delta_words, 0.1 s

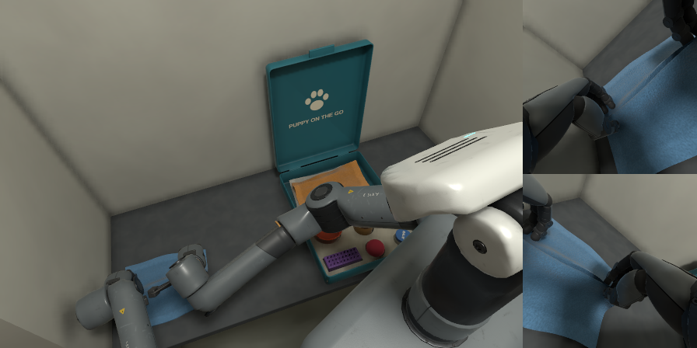R -267 882 398, 1 100 -1, -27 2 96, 3, tips 17 42 121, 25 62 124, 6 60 124, -14 43 56. L -442 905 347, -4 100 -2, 28 -1 -96, 24, tips 17 -28 123, 25 -69 125, 6 -69 124, -13 -40 66. Base. Camera 930, -7 76 64, 100 9 0

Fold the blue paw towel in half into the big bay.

R right 0 close 3t503518492i499490497m500488495r500500500 L close 15t500494499i500505499m500505499r500500499 B500500500
